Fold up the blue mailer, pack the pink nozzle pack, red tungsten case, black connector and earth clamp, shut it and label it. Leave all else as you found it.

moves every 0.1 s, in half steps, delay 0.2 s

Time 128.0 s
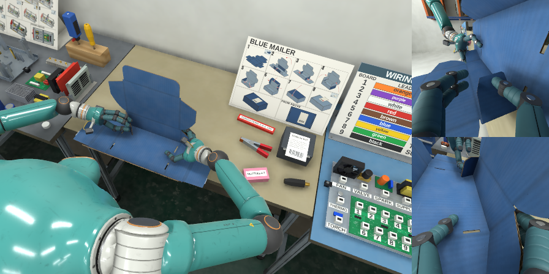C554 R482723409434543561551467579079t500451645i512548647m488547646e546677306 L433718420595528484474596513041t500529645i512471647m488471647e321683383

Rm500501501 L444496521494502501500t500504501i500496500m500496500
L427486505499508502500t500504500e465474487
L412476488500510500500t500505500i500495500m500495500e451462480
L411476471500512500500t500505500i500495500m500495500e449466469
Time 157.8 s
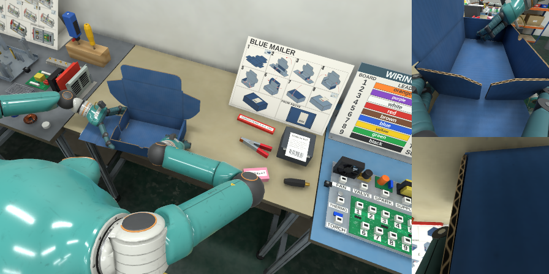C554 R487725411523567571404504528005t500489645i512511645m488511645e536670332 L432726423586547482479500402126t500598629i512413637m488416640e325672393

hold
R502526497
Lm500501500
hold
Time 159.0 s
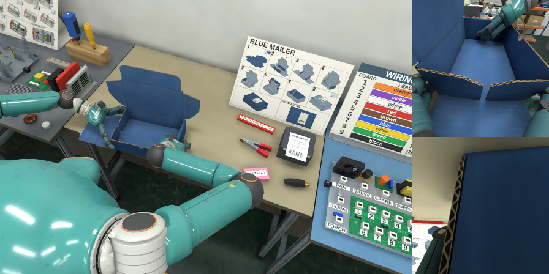C554 R487725411524565572404504528005t500489645i512511645m488511645e536671332 L432726423586547482479500402126t500598628i512413637m488416639e325672393

hold
R502524497509500497500t500511495i500494498m500493497 L495496504t500500501
R502520497506500499500t500519490i500488495m500486494 L488494507
R503516499503500499500t500523487i500484493m500483492 L478494508
R501510498501500498500t500524486i500483492m500482491 L470494507t500499501
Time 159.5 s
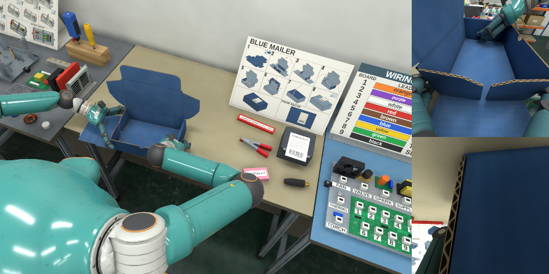C554 R487725411523567571404504528005t500489644i512511645m488511645e536670332 L432725424586547482480500402126t500599628i512413637m488416639e324672393

R502508497504500498500t500523487 L464494508i500496498m500496497e481486492
L464496508t500497503m500494496
Rm500482492 L468498505t500496504i500497499
L472500503t500492507i500503503m500500501
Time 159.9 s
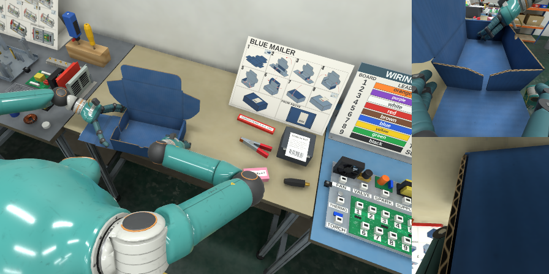C554 R487725411523568569404504528004t500491644i512511645m488511645e536670333 L425724426586547482480500402126t500598629i512411636m488414638e320669391

L475498503t500498501i500503501m500502501
L475496503t500492504i500509505m500509505
L475498503t500495504i500505504m500504504
L475498503t500493506i500506505m500502502
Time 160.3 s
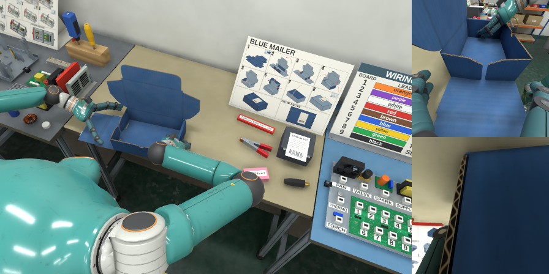C554 R487725411523568570404504528004t500491644i512511645m488511645e536670333 L419723426587547482480500402126t500592634i512412637m488412638e316668389

L477498502t500493506i500502502m500502502
L476498501t500489507i500505503m500506503
L476498501t500495503i500505503m500505503
L477498502t500493504i500509505m500508505
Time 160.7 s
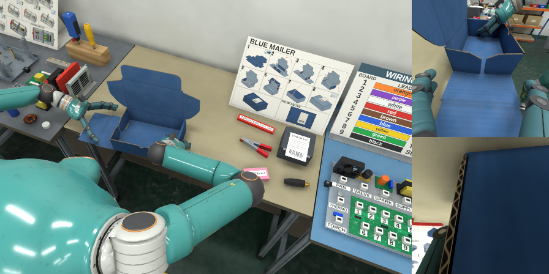C554 R487725411523568570404504528004t500491644i512511645m488511645e536670333 L413722427587547482480500402126t500584640i512418642m488416641e313667387

L479500503t500498502i500505503m500509504
L480500501502502501500t500494502i500505502m500507503
L486494496513506499500t500492501i500505501
L492488487525510497500i500509501m500506501e483484489
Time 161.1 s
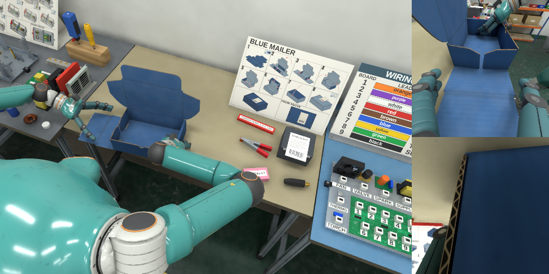C554 R487725411523568570404504528004t500491644i512511645m488511645e536670333 L408721427586547482479500402126t500577645i512425646m488425646e311666386

L493488481531514496500t500493500i500506500m500506500e480484487
L493488481534514496500t500493500i500508500m500509500e481488485
L491492480534514496500t500497500i500504500m500504500
L490490482533514497500t500495500i500504500m500505500
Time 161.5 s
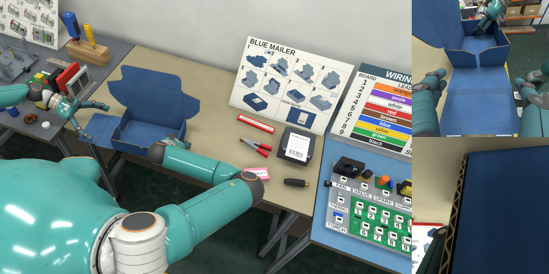C554 R487725411523568570404504528004t500491644i512511645m488511645e536670333 L406719425586548484472519406118t500568646i512433647m488433647e307663383

L490496479531516496500t500493500i500504500m500505500
L491494480531514496500t500491500i500508500m500508500
L490496479531514496500t500492500i500504500m500504500
L488496478532514495500t500493500i500507500m500508500
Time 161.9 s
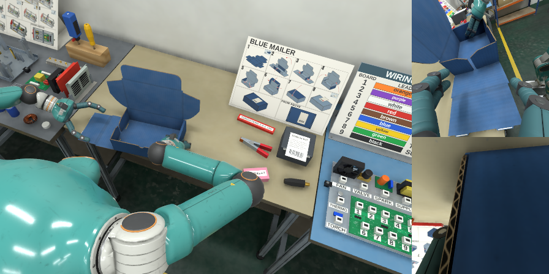C554 R487725411523568570404504528004t500491644i512511645m488511645e536670333 L404717420586550487463542417104t500560646i512439647m488439647e303661378

L488498478532514495500t500494500m500505500
L488500478533514497500t500495500i500508500m500508500
L487502480533514497500t500494500i500504500m500505500
L485502479532516495500t500494500i500508500m500508500e484496477
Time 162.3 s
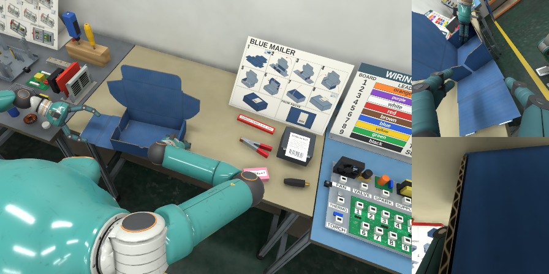C554 R487725411523568570404504528004t500491644i512511645m488511645e536670333 L401716415586550491456564437087t500551646i512447647m488448647e299660373

L485504479532516495500t500494500i500505500m500505500
L486506481531514496500t500494500i500508500m500508500
L486508481531514496500t500494500i500505500m500505500
L483508482532514495500t500495500i500505500m500505500
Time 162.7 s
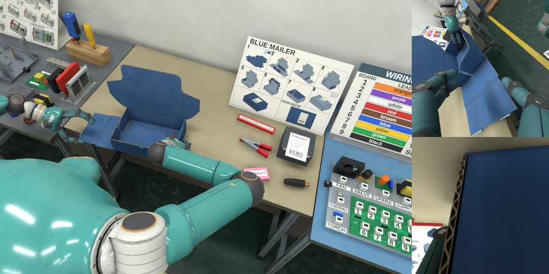C554 R487725411523568569404504528004t500491644i512511645m488511645e536670333 L397717411587549494452578460073t500545646i512454647m488455647e295660368

L485506483534514496500t500501500i500505500m500505500
L486504484533514497500t500498500i500502500m500502500
L486504484531514496500t500490498i500508499m500508499
L488506485529514495500t500497500i500502500m500502500
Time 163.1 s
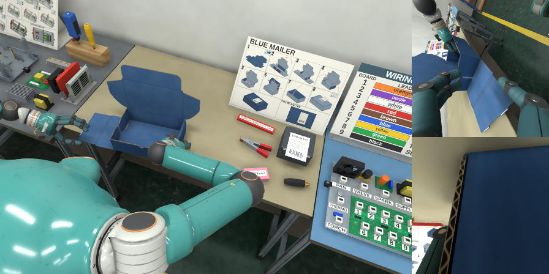C554 R487725411523568570404504528004t500491644i512511645m488511645e536670333 L394718408587548496452586482065t500542646i512459647m488460647e292662361

L494504491518508498500t500491498i500509499m500508499
Lt500504500i500499500m500498500
L500500500t500504500i500498500
L500500500500500500500
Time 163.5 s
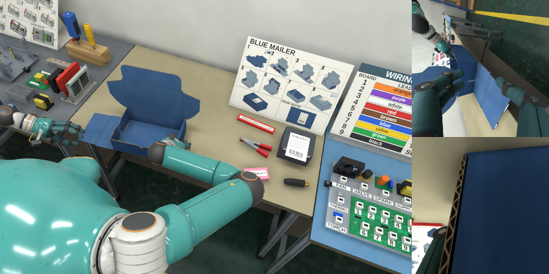C554 R487725411523568570404504528004t500491644i512511645m488511645e536670333 L392719405588547498453588501052t500534645i512465646m488465646e291664357

hold
L500504500e501498503
L501524503e505512503
L501544510e512532503
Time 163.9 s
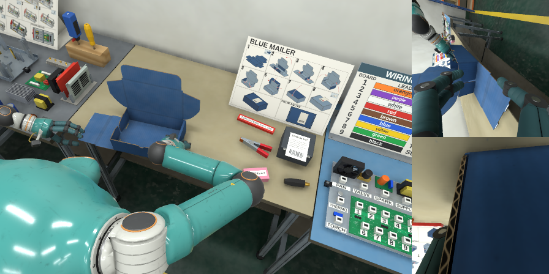C554 R487725411523568570404504528004t500491644i512511645m488511645e536670333 L392719405588547498453588501060t500539645i512462646m488462646e291664357

L503546521
R501508498 L506534535
L510518547
L511506550
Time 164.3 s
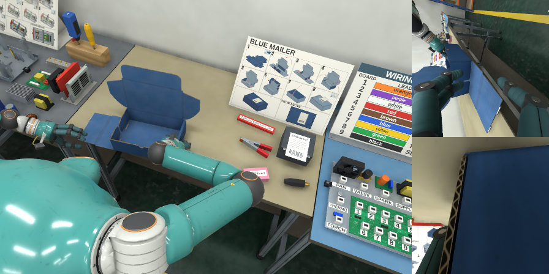C554 R487725411523568569404504528004t500491644i512511645m488511645e536670333 L393728409588547498453588501060t500539645i512462646m488462646e295672359

L507500533
L502496511
L500476500
L500452500498502499500e489464510
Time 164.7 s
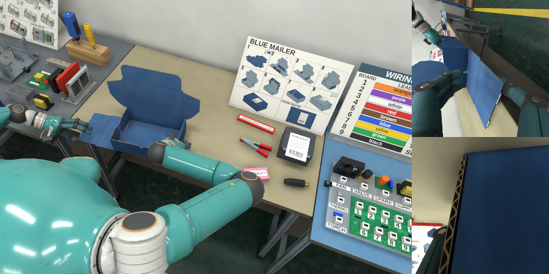C554 R487725411523568569404504528004t500491644i512511645m488511645e536670333 L394729416588547498453588501060t500539645i512462646m488462646e298674363

L508442517487504501500
L517442537475506503500
L526444545469506504500
L534444546468508505500
